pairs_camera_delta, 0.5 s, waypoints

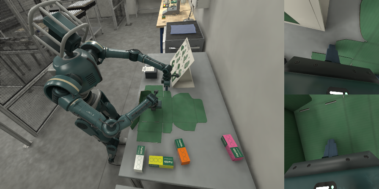R 95 102 1037, 16 34 93, 98 0 -17, 0. L 212 -46 1178, 10 68 72, -12 73 -67, 0. Base. Camera 1701, -11 -71 -69

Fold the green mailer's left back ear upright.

R: position x=-1 y=+10 z=+10 rotation rx=-0.5 ry=-0.7 rz=+0.6 | L: position x=-7 y=-16 z=-45 rotation rx=-0.4 ry=+0.0 rz=+0.3 | base forward=+0 left=+0 turn_left=+0.0
